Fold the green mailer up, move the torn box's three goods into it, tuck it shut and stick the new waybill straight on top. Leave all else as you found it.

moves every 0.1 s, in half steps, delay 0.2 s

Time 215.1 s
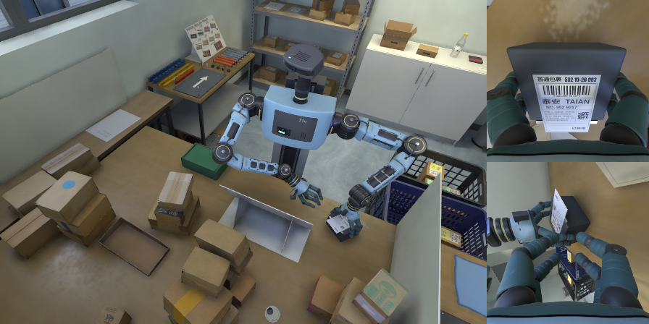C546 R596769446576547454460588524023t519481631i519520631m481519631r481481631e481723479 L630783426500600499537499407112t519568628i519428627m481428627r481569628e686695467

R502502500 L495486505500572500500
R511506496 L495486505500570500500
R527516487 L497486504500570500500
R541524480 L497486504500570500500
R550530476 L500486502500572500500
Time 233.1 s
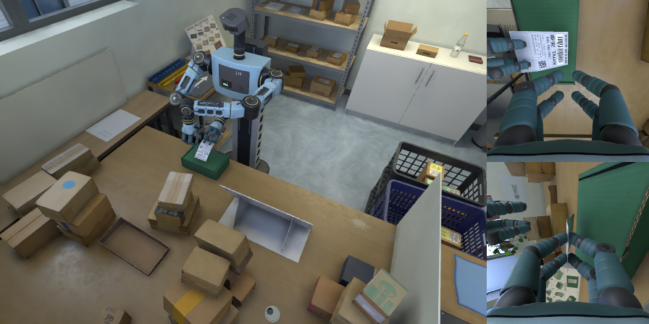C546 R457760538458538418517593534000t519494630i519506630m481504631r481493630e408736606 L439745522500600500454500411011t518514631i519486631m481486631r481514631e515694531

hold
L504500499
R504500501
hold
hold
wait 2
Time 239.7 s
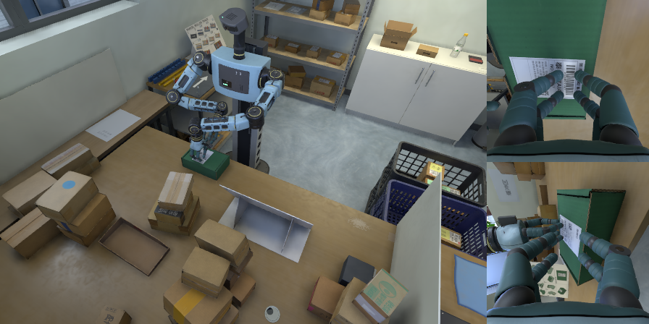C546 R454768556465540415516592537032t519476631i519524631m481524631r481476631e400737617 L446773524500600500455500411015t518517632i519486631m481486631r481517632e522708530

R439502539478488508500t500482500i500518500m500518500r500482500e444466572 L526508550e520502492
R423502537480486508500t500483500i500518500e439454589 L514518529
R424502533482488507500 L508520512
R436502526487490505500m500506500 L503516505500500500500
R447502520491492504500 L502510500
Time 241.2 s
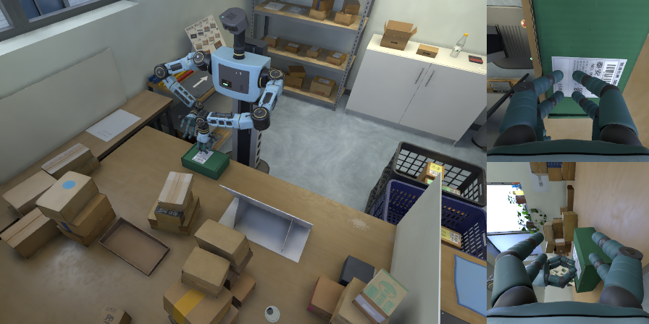C546 R421768571480511403503599510069t519458631i519543631m481543631r481458631e380714654 L453774538499600498455498411012t518514631i519486631m481486631r481514631e528708527

R502498502 L502508500
hold
hold
hold
hold
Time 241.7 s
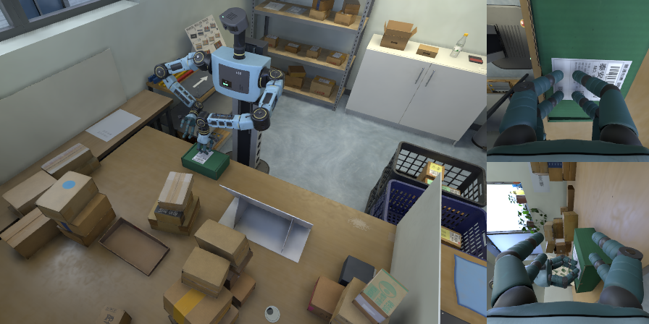C546 R420768571480510403502599510069t519458631i519543631m481543631r481458631e380714654 L453776538499600498455498411012t518514631i519486631m481486631r481514631e528709528

hold
L505468497502500498500t500513500i500487499m500487499r500513500
L510430492505500497500t500529499i500472498m500472498r500529499
L518396481t500537499i500464499m500464499r500538499
L528382471t500525500i500474500m500474500r500527500
L536382464t500511500r500514500
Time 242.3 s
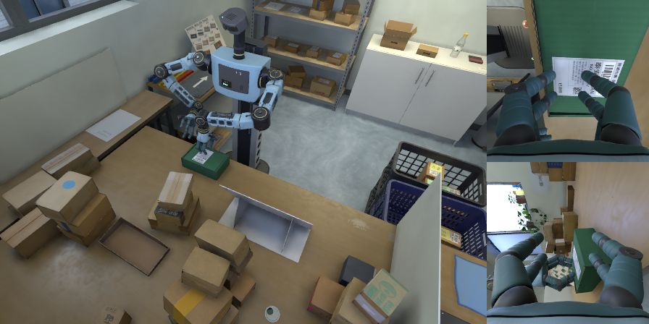C546 R420768571480511403502599510069t519458631i519543631m481543631r481458631e380714654 L453770537500600499456499410048t518533631i519469631m481469631r481531631e529708527

L539382459i500495500m500495500r500504500
L539382457
L539388459e535448489
L528418471e524456493
Le513472497
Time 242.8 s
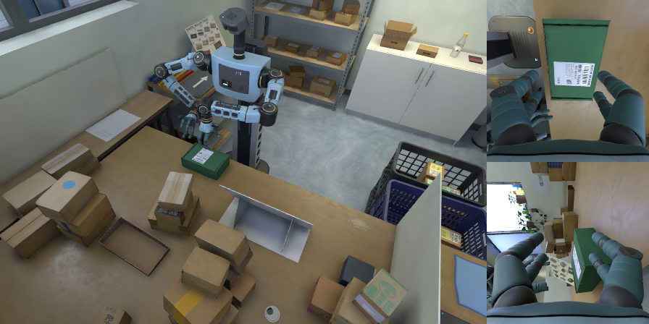C546 R420768571480511403502599510069t519458631i519543631m481543631r481458631e380714654 L460747530500600500455500410085t518551631i519450631m481450631r481551631e535698523

hold
L504494499
hold
hold
hold
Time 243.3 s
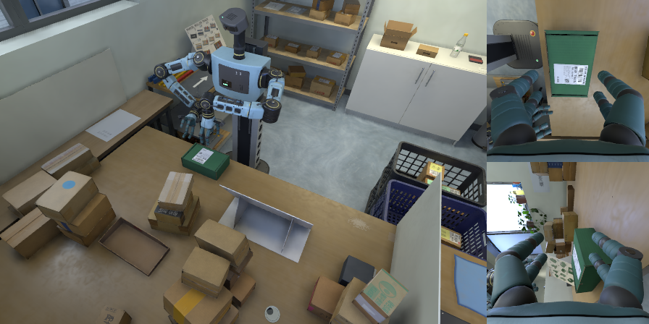C546 R420768571480511403502599510069t519458631i519543631m481543631r481458631e380714654 L463739527500600500455500411085t518551631i519450631m481450631r481551631e538692523

hold
hold
hold
hold
hold
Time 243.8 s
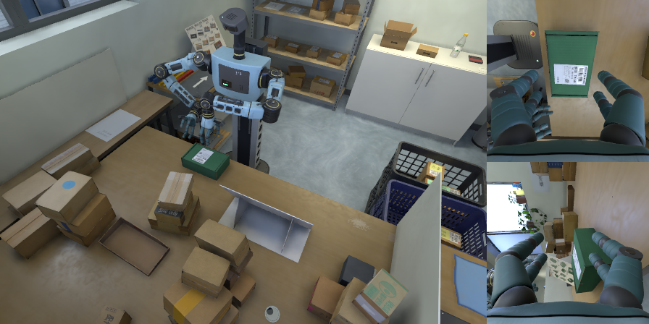C546 R420768571480511403502599510069t519458631i519543631m481543631r481458631e380714654 L463739527500600500455500411085t518551631i519450631m481450631r481551631e538692523

hold
hold
hold
hold
hold
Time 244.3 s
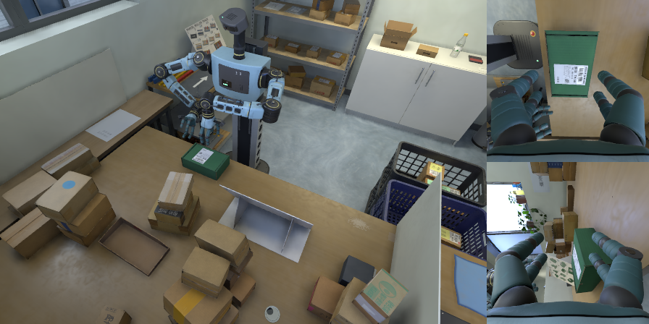C546 R420768571480511403502599510069t519458631i519543631m481543631r481458631e380714654 L463739527500600500455500411085t518551631i519450631m481450631r481551631e538692523

done
